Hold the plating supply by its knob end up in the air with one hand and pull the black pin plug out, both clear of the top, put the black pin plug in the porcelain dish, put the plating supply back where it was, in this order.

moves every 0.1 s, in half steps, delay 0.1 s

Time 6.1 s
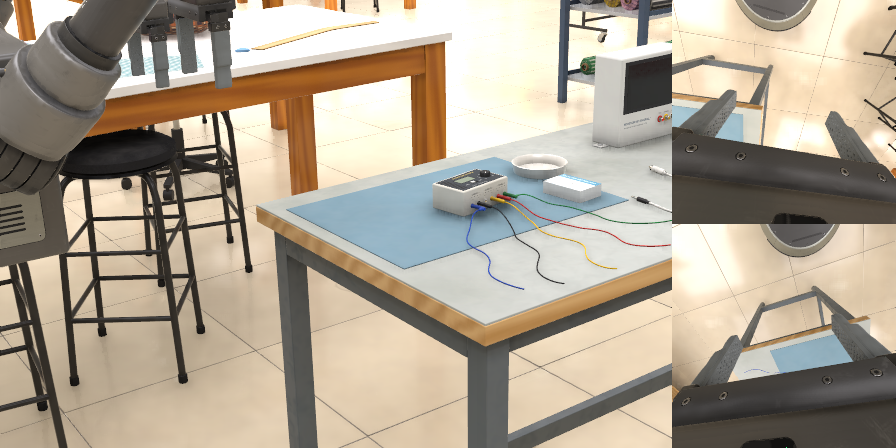C520 R455567582500600500452500588110e468503520 L422581655500600500452500588110e382506704

hold
B501500498
B503500492
B506500484
B509500475
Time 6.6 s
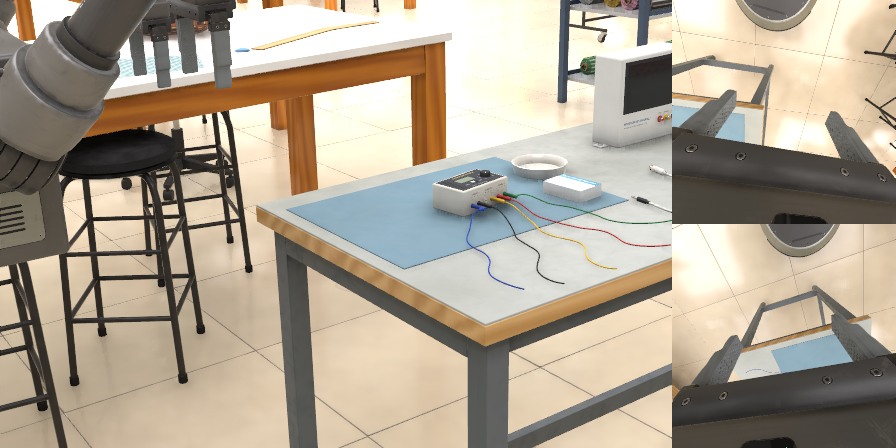C520 R455566580500600500454500589110e468503518 L425581654500600500454500589110e385506704

B512500467
B515499460
R501500498 L501500498 B518499453
B520499448
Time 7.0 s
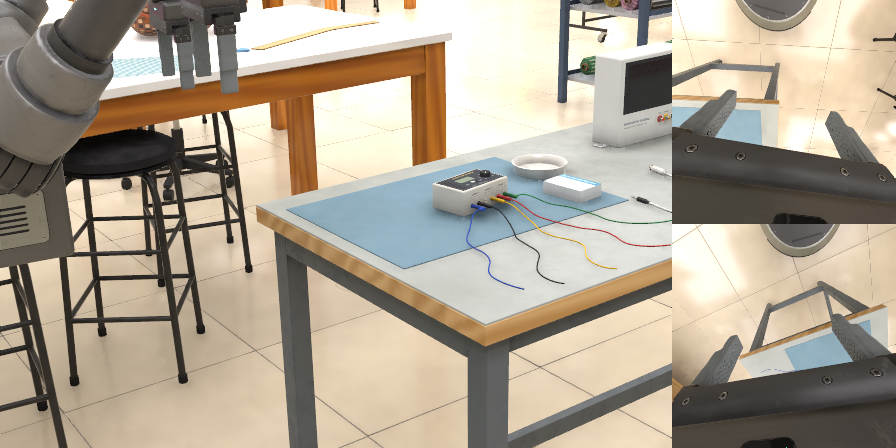C520 R460566572500600500465500594110e465503508 L438581649500600500465500594110e405506703

B523499441
R501500498 B525499435
L504500498 B527498430
R499500497 B528498425
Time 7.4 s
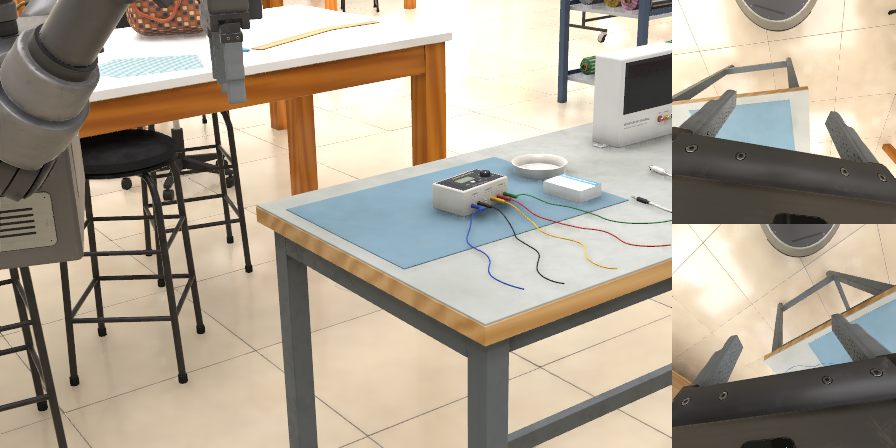C520 R466566556500600500484500599110e459503493 L460581636500600500483500599110e437506695

B529498423
B531498421
B532498418
B531497417
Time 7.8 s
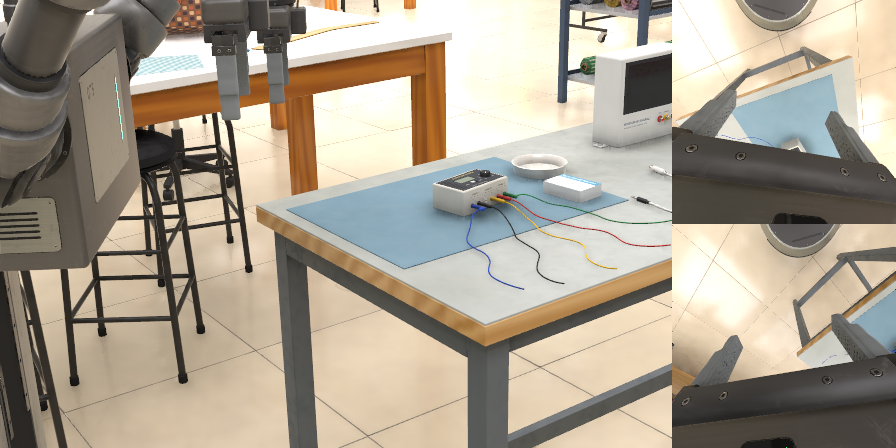C520 R469566536500600500507500600110e447503477 L482581615500600500507500600110e474506678

B531497416
B532497419
B532497420
B531497420
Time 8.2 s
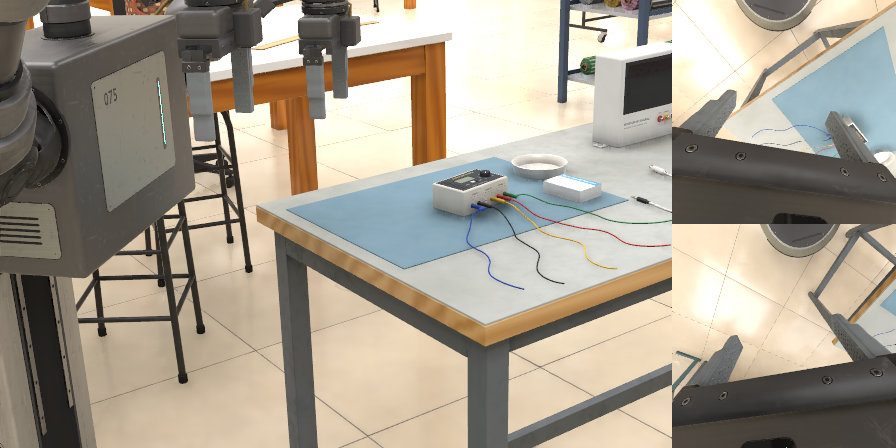C520 R466566515500600500532500595110e430503463 L499581588500600500532500595110e507506651

B529498425
B528498429
B526498430
B524498434
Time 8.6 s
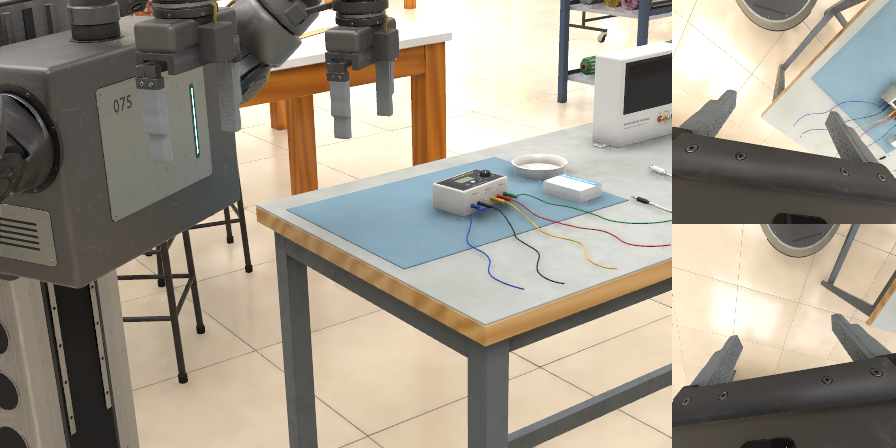C520 R460566497500600500552500585110e413503454 L508581562500600500552500585110e530506621

B522498442
B521498448
B518499455
B514499463
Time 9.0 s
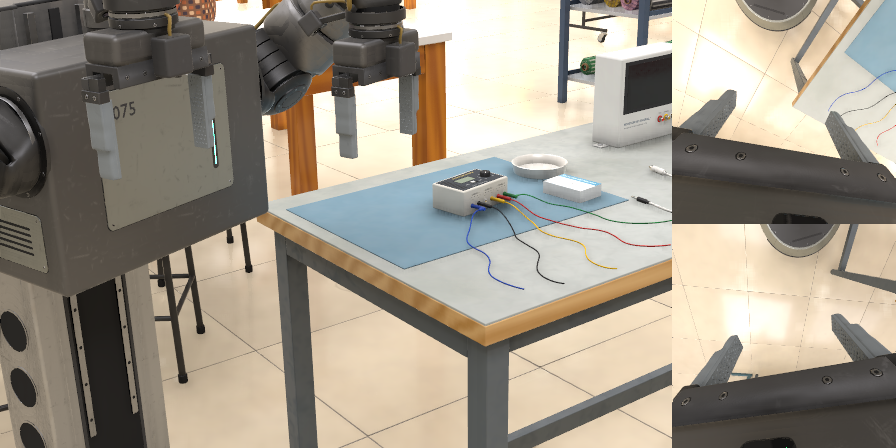C520 R453567485500600500565500576110e400503451 L511581541500600500565500576110e542506597

R501500503 L500500504 B511499469
B509499476
B506499485
L501500503 B502499493
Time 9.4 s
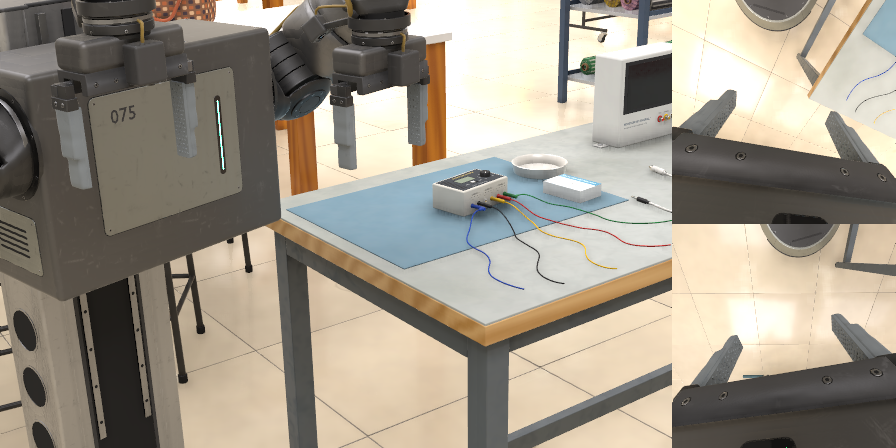C520 R450567480500600500570500571110e395503450 L511581532500600500570500571110e546506585

B500499500
R500498504 B500499507
L499498502 B500499516
B500499525
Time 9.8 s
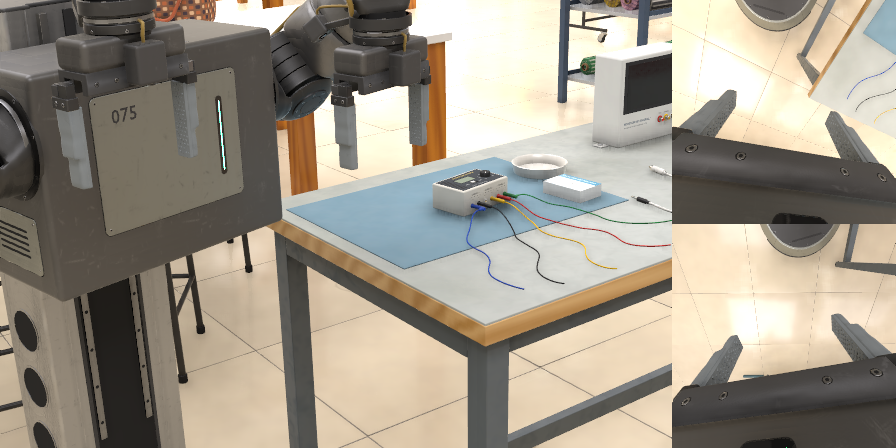C520 R452567481500600500569500572110e397503449 L512581534500600500569500573110e546506588

R503500499 B500499532
B500499539
L501500503 B500499546
R501500503 B500499552
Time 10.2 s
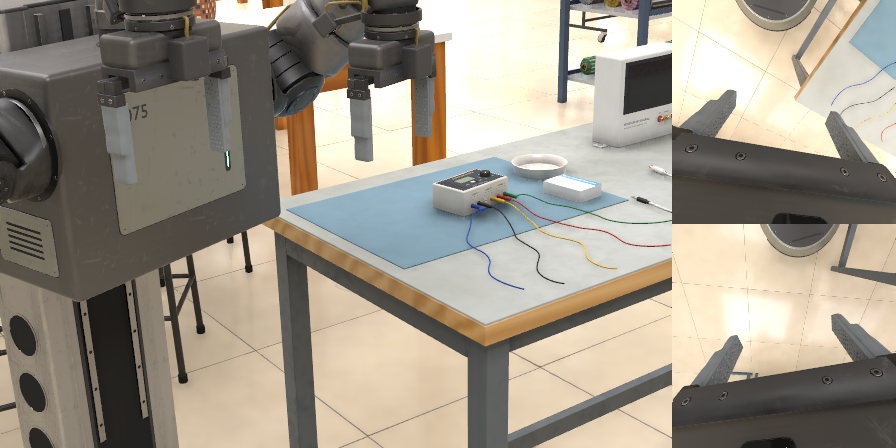C520 R462567485500600500560500580110e412503447 L516581545500600500560500580110e543506602

B500499558
R502500501 B500499564
L501500503 B500499568
B501499572
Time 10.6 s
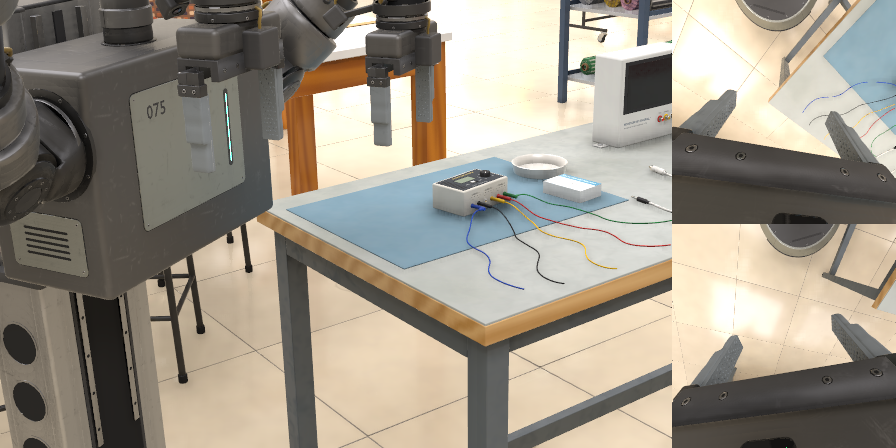C520 R478567494500600500544500590110e435503447 L519581563500600500544500590110e536506624

B501499577
B501499580
B501499582
B501499583
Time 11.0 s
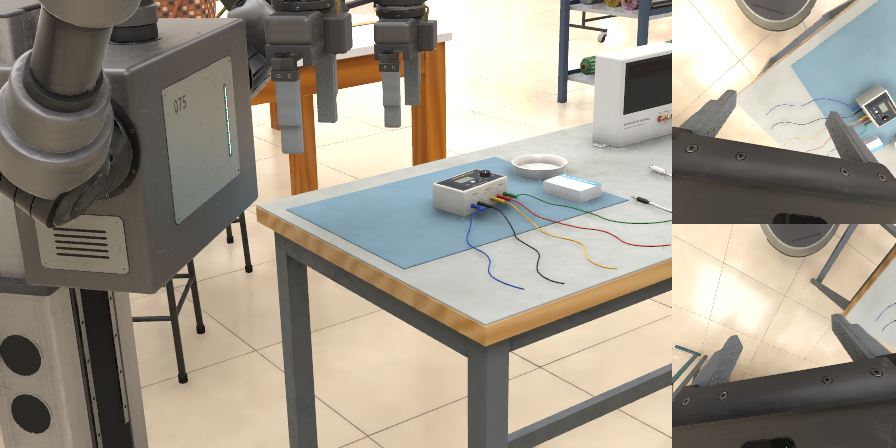C520 R495567509500600500522500598110e465503454 L519581586500600500522500598110e521506649

B500499584
B501499584
B501499585
B501499583
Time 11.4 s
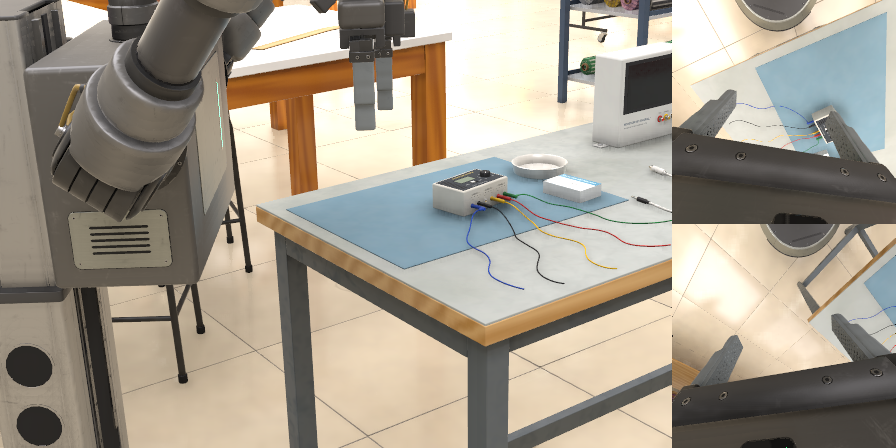C520 R509567529500600500497500600110e493503468 L513581610500600500497500600110e498506672

B501499582
R499498502 B501499577
B501499575
B501499571
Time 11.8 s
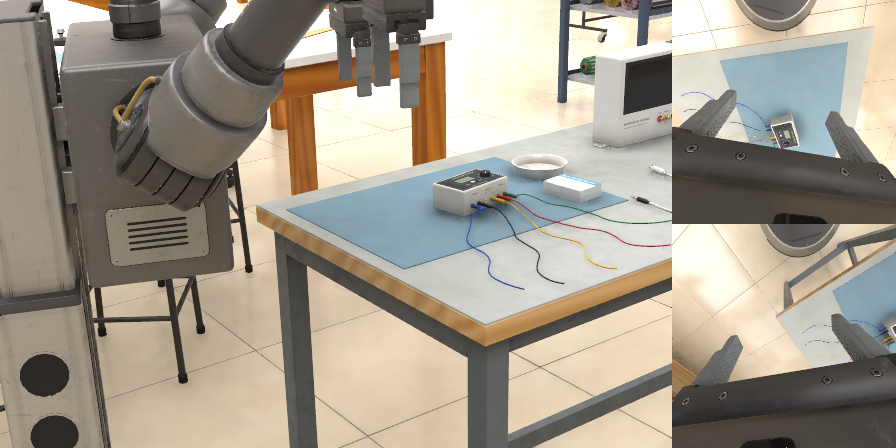C520 R517566551500600500473500596110e516503488 L501581630500600500473500596110e473506687

B501498566
B501498561
B502498556
R499500497 B502498549
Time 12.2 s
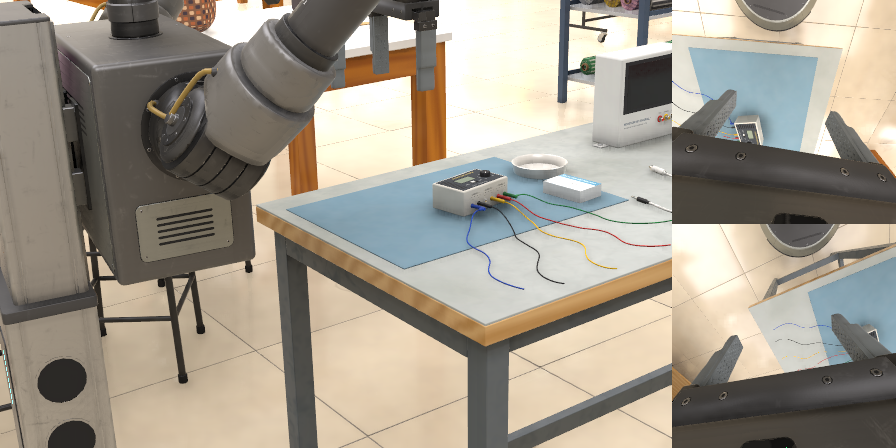C520 R519566569500600500456500590110e530503507 L489581644500600500456500590110e451506694

L501500498 B501498543
B501498537
B501498529
B501498520
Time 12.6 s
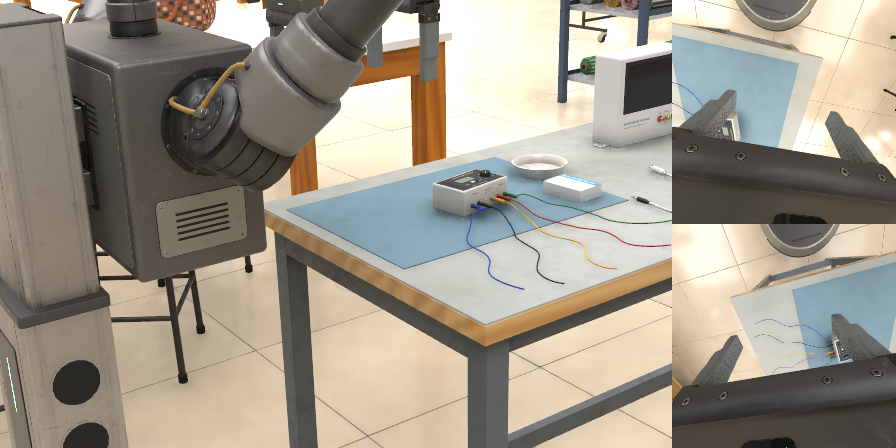C520 R519566580500600500446500584110e537503519 L481581651500600500446500584110e437506696

L501500498 B501498513
R502500497 L502500497
hold
hold
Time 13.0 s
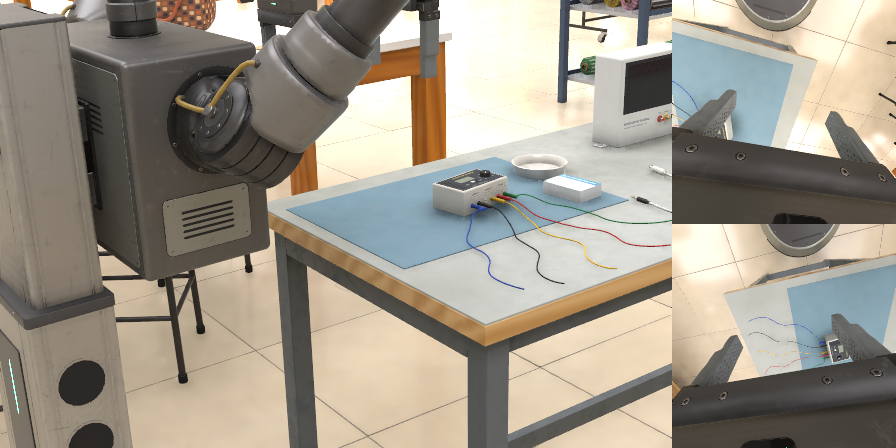C520 R519566582500600500444500583110e538503522 L480581652500600500444500583110e435506697

R498500499
hold
hold
hold
R506504501501508503486e498500492 L507504500500490500500e498492492 B500500500
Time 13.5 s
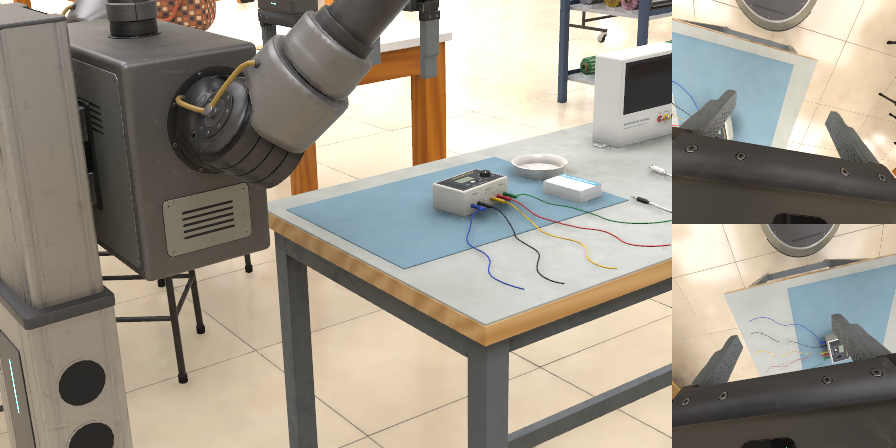C520 R519567582500600500444500583110e538503521 L480581652500600500444500583110e435506697

R513506506503516507463e498500485 L514508500501480498494e500486486
R520510510505524510500e500502477 L524510499501470498500e510492485
R523512512507530511460e503506476 L530512497502464497491e519500488
R525514513506532513466e506510475 L533516500502460497500e516494482
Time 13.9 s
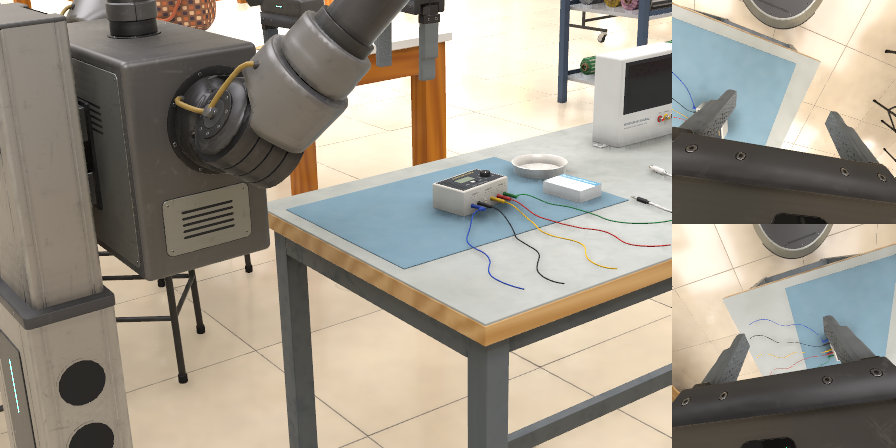C520 R522568583495600503455495589077e538503518 L483583652501600501432500574102e437504694

R525514513508534514464e508510476 L532516501502460497497e515490479
R525512513508534514500e507510478 L532514501500460496500e517496484
R525512513506534513482e507512478 L532516498500460496500
R528512512505532515500e512518484 L532516498500458496500
